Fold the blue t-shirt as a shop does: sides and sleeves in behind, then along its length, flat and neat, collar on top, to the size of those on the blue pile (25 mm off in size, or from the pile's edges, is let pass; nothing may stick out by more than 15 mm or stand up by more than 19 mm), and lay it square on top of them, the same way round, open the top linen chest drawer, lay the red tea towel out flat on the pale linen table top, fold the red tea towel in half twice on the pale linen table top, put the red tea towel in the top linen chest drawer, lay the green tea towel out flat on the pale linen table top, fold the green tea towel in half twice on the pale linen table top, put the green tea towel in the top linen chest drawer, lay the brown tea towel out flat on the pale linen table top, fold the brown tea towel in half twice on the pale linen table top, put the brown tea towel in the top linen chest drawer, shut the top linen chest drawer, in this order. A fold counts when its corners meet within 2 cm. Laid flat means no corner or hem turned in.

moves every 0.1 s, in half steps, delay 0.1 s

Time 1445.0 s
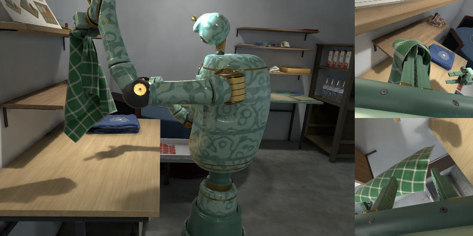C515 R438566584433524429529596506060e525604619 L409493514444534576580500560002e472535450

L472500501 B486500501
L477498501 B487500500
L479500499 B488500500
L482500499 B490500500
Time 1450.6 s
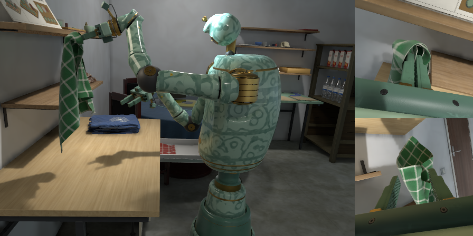C515 R439573567436537433572500431051e525604607 L403499519407534489489500599002e478528477

hold
hold
hold
hold
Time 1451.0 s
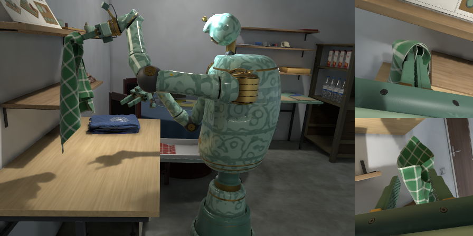C515 R439573567436537433572500431051e525604607 L403499519407534489489500599002e478528477

hold
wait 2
Le500494494
Le501476479
Le503460465
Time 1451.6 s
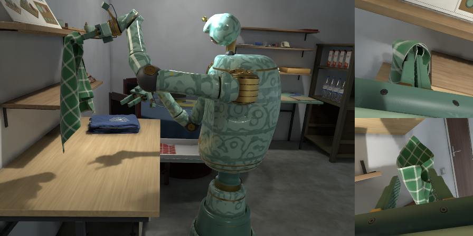C515 R439573567436537433572500431051e525604607 L403499519407534489488500599002e478526475

Le506452462
L501498499e509448464
R501498499 L501498499500498500500e509452476
R501496487500506500500 L503498491501490499500e505468491
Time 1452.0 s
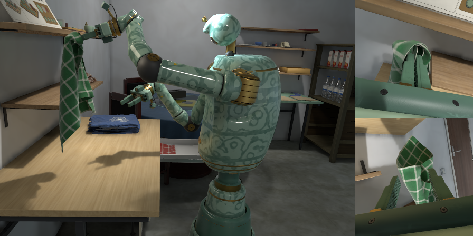C515 R439572567436537433572500431051e525604607 L403499519407534488488500599002e479516468

R501494476499512501500 L503498489501484499500
R499492469499516501500 L502498486501480499500
R499490472500516503500 L504498487501478499500
R499490472500516503500 L505498486501478499500
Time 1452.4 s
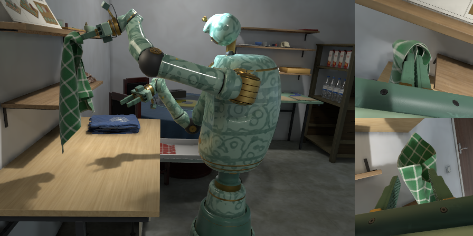C515 R439571561429536440565500424051e526605599 L403499516409535476475499597002e480513471

R499490472499514501500 L505498489500478497500
R499492472499514501500 L504500487499478499500
R499492472499516501500 L504500487500478500500
R501490470499516501500 L504500487501478499500
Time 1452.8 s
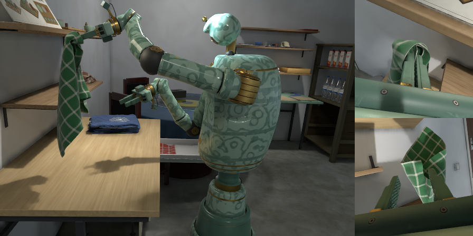C515 R438570555422535448556500417051e527605590 L404499513415536463460499591002e480512477

R501490470499514501500 L505498486501478499500
R501492470499514501500e506498470 L507498487500478500500
R499492472499516501500e501498487 L505498489500478500500
R499490472499516501500e494498497 L505498489501478499500
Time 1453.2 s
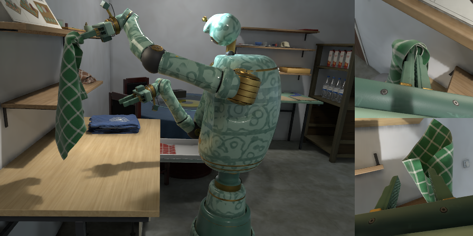C515 R438568549417534456546500411051e528605583 L404499510422538450445499584002e481511483

R501490470499514501500e493498496 L505498489501478499500
R502492472499514501500e498496484 L507500487501478499500
R501492470500514503500e495494485 L507500487500480500500
R501492470499514501500e490494490 L507500487500480500500
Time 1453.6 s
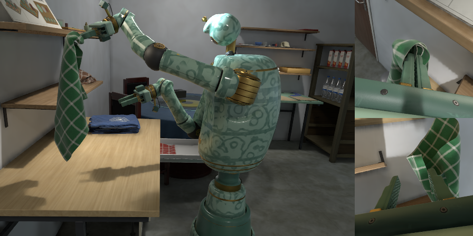C515 R438566543412533466536500407051e527604581 L405499508431539439433499574002e482509490

R501490470499514501500e483492495 L505498489500478497500
R501490473499514501500e481492493 L505498491500478497500
R501492473499514501500e481490493 L507498490501480499500
R502492472499514501500e480490492 L507502490501480499500
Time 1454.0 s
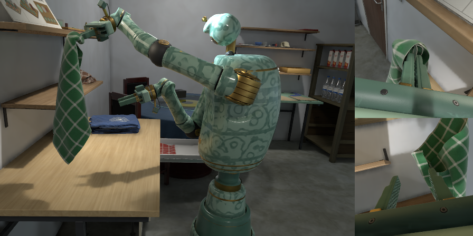C515 R438564537408532475526500403051e524603579 L406499505443540429422500563002e486506499

R501492473500512500500e481490491 L507504490500482497500e544474575
R501496484500508500500e487492493 L507496493499488501500e537482560
hold
L503496500501500501500
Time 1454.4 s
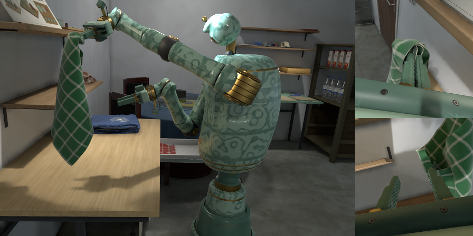C515 R438563534407531481520500402051e521601578 L407499504450540424417500555002e493502510

R500498497
hold
hold
hold
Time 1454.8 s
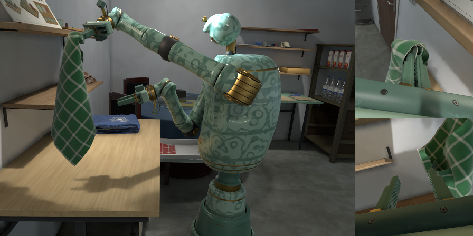C515 R438563533407531481520500402051e521601578 L407499504449541424417500555002e493502510

hold
hold
hold
hold
